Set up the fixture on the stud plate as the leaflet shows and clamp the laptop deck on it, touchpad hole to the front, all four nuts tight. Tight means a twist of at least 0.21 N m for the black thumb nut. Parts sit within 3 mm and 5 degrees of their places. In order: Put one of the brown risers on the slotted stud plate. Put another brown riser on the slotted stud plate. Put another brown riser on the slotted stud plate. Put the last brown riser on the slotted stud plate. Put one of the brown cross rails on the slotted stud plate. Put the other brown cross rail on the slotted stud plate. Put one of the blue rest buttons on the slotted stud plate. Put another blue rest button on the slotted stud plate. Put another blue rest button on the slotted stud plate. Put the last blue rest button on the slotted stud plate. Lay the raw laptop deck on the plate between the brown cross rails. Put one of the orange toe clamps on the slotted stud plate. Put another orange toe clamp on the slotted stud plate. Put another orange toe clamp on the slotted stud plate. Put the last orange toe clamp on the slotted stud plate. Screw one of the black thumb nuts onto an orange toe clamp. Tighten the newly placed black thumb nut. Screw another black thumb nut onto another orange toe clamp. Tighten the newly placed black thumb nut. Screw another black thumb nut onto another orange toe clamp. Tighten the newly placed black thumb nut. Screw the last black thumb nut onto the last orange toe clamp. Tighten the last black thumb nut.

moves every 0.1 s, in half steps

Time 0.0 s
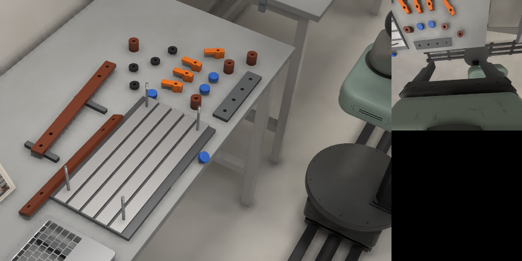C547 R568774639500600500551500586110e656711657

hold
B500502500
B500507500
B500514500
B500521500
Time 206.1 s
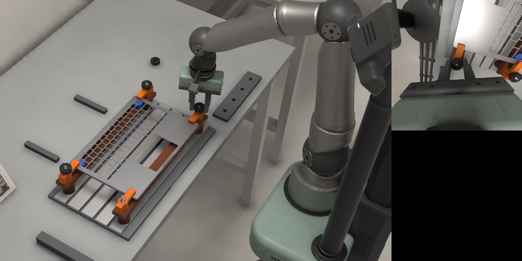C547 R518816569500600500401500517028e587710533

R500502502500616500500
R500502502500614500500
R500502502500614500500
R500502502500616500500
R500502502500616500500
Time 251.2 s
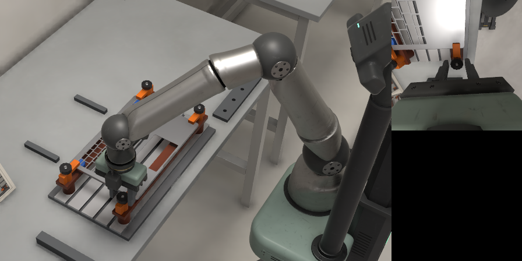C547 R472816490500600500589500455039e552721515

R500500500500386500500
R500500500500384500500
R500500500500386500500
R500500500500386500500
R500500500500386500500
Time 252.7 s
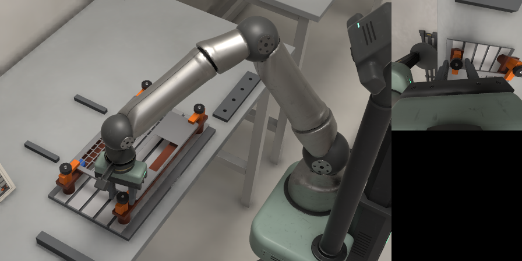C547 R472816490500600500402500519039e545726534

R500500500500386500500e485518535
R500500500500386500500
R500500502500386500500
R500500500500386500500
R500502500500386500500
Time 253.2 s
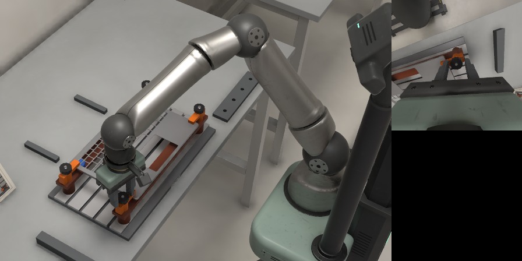C547 R472816490500600500439500421039e540731544

R500500500500394500484
R500500500500434500500
R500500500500478500500
hold
R500500500500508500500e499502504
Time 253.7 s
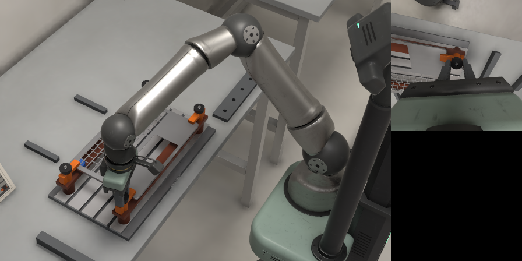C547 R472816490500600500474500403028e538734548

R500502500500550500493
R500502500500594500504
R500502500500612500500
R500502498500614500500
R500502498500614500500
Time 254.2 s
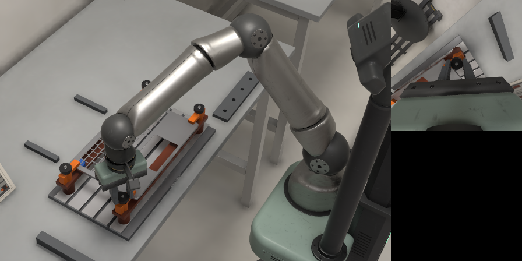C547 R472816490500600500408500461028e542729541

R500502498500614500500
R499502498500614500500
R499502498500614500500
R499502498500614500500e511490474
R498502500500614500500
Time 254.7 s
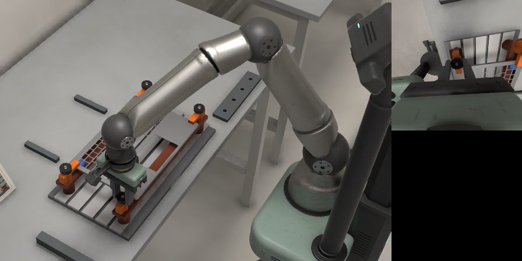C547 R473816490500600500424500565028e546725532

R498502500500614500500
R498502500500616500500
R498502500500616500500
R498502500500614500500
R498502500500614500500
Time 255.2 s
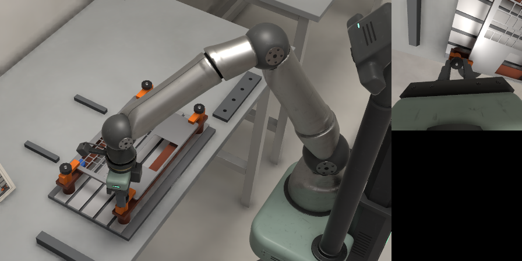C547 R473816490500600500523500597028e549723525

R498502500500614500500
R498502500500614500500
R498502501500614500500
R498502501500616500500
R498502501500616500500
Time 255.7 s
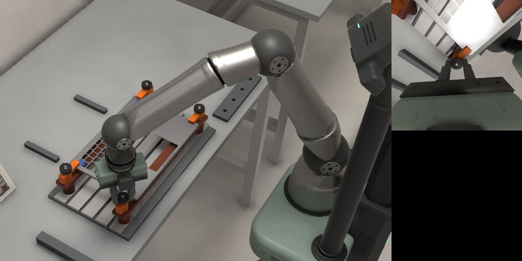C547 R473816490500600500594500533028e551722518

R498502501500614500500e503498486
R498502501500614500500
R500502502500614500500
R500502502500606500500
R500502502500566500500
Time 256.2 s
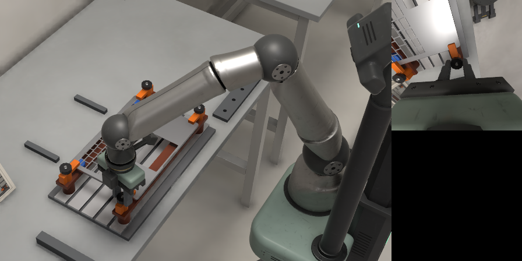C547 R472816490500600500570500429028e552721513

R500502500500522500500
hold
hold
R500502500500500500511
hold
hold
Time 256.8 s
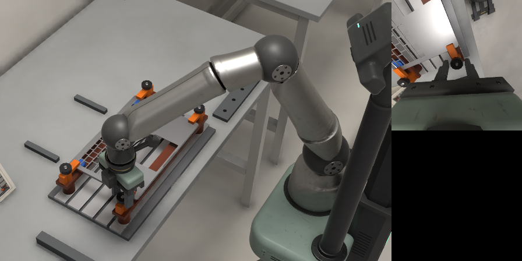C547 R472816490500600500567500426039e552721513

hold
R500498500500474500500
R500498500500426500500
R500500502500394500500
R500502500500386500500
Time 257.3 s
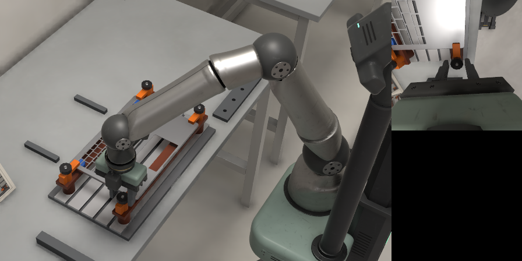C547 R472816490500600500589500455039e552721515

R500500500500386500500
R500500500500386500500
R500500500500386500500
R500500500500386500500
R500500500500384500500e491504527
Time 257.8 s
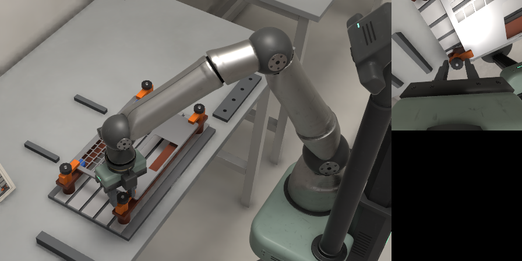C547 R472816490500600500581500559039e550722520

R500500500500384500500
R500500500500386500500
R500500498500386500500
R500500500500386500500
R500502500500386500500
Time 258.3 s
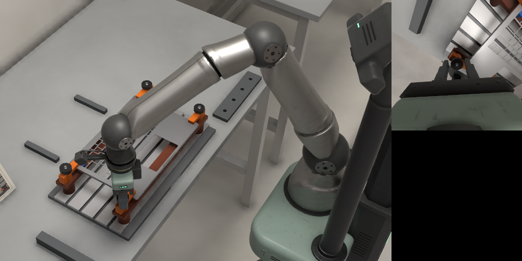C547 R472816490500600500472500596039e548723527

R500500500500386500500e488510530
R500500500500386500500
R500500502500386500500
R500500500500386500500
R500500500500386500500
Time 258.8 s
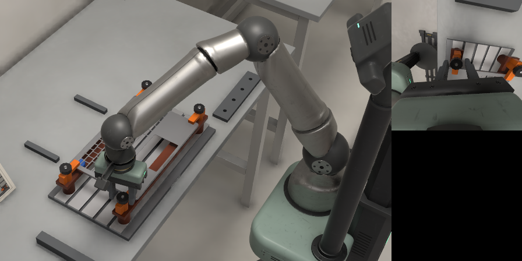C547 R472816490500600500402500519039e544726535

R500500500500386500500e485518535
R500502500500386500500
R500502500500384500500
R500500500500384502500
R500500500500386500500
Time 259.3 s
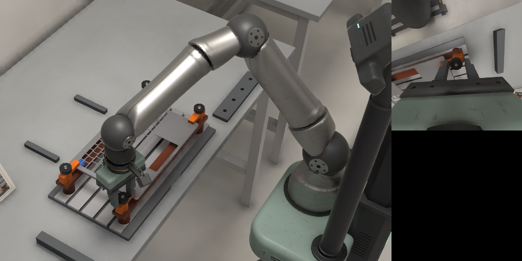C547 R472816490500600500440500420039e540732545

R500500500500414500484
R500500500500460500500
R502500500500490500500
hold
R500500498500528500500e501496496
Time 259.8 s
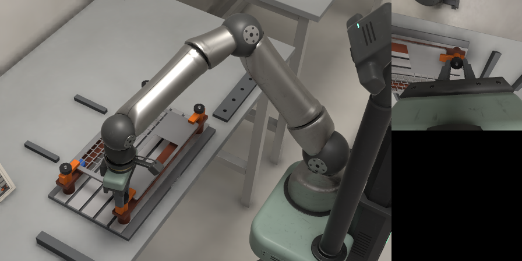C547 R472816490500600500475500403028e538734548

R500500498500574500493
R500500498500604500504
R500500498500614500500
R500500498500616500500
R500500498500614500500
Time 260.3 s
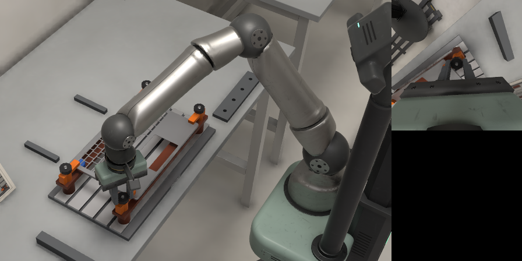C547 R472816490500600500408500461028e542728540

R500500498500614500500
R499500498500616500500
R499500498500614500500
R499500498500614500500e510492476
R499500498500616500500
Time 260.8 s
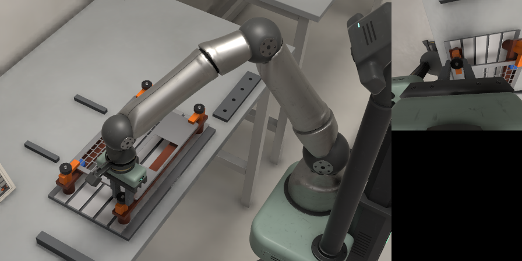C547 R473816490500600500417500556028e546725531

R497500497500614500500
R496500499500614500500
R496500499500614502500
R496500499500616502500
R496500499500616502500
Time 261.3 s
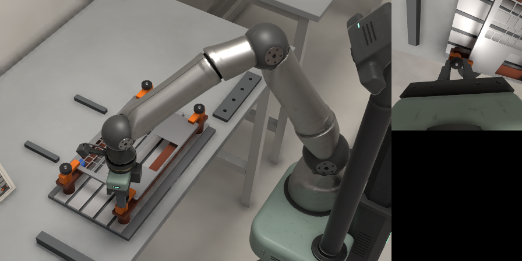C547 R473816490500600500512500599028e549723524

R496500501500616500500
R496500501500614500500
R498500501501614502500
R498500501502616500500
R498500501500616500500
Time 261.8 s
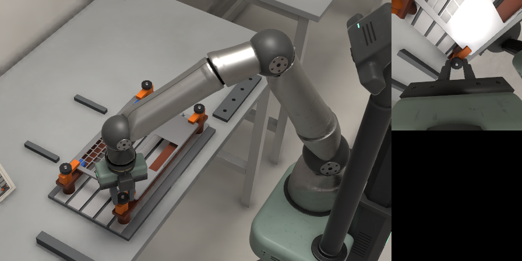C547 R473816490500600500597500523028e551722518

R498500501500614500500
R500500502502614500500
R500500502502614500500
R500500502500588500500
R500500502500542500500e500500500
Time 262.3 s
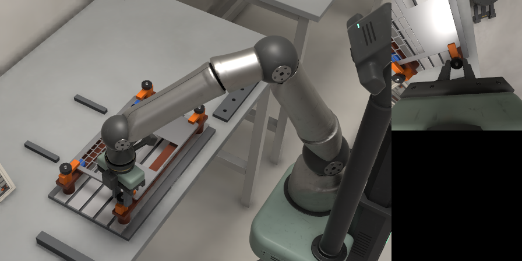C547 R472816490500600500570500429028e552721512

hold
hold
hold
R500500502500500500511
hold
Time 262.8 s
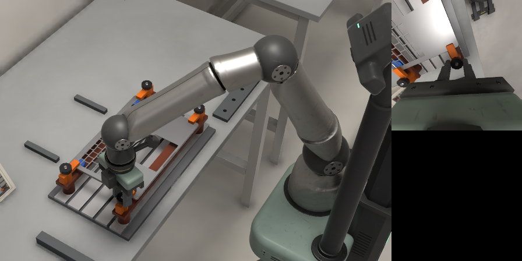C547 R472816490500600500567500425039e552721513

hold
hold
R500500498500472500500
R500500498500426500500
R500500500500396500500
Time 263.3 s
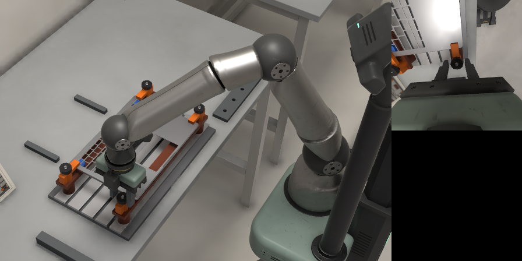C547 R472816490500600500584500446039e552721514

R500500500500386500500
R500500500500386500500
R500500500500386500500
R502500500500386500500
R502502500500386500500
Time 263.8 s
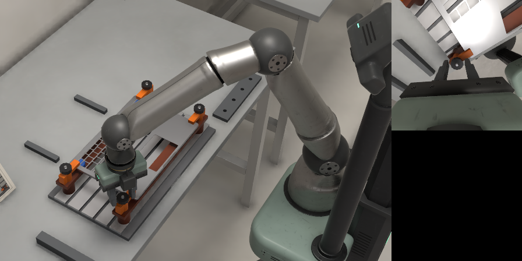C547 R472816490500600500581500559039e550722519

R500502500500384500500
R498500500500386500500
R500498500500386500500e489506528
R500500500500386500500
R500500502500386500500
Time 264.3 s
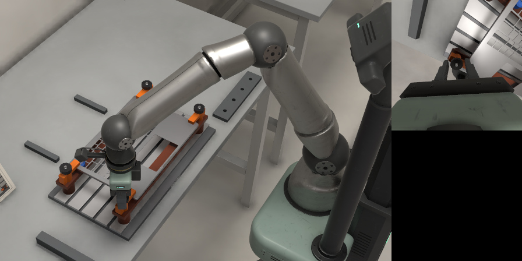C547 R472816490500600500484500599039e548723526

R500500498500386500500
R500500500500384500500
R500500500500384500500
R500500500500386500500
R500500500500386500500
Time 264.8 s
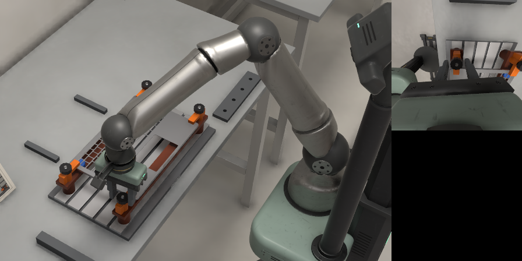C547 R472816490500600500404500529039e545725533

R500502500500386500500e485516535
R500502500500386500500
R500500500500386500500
R500500500500386500500
R500500500500386500500
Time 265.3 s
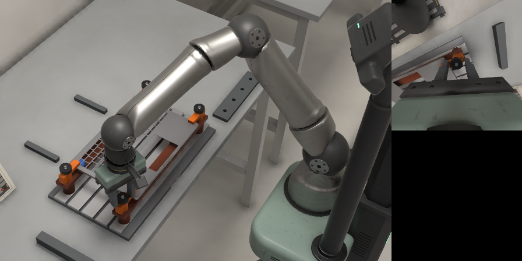C547 R472816490500600500431500428039e541730542

R500500500500386500500e479528540
R500500500500412500484
R500502500500458500500
hold
hold
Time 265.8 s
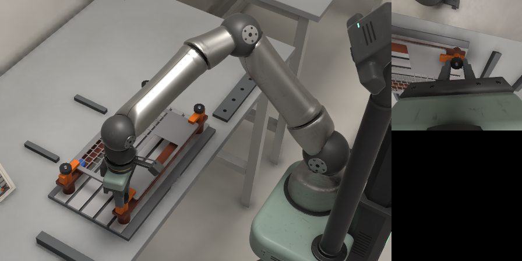C547 R472816490500600500475500403028e537735549

R500500500500526500493
R500500500500570500504
R500500500500600500500
R500500498500608500500
R500500498500608500500
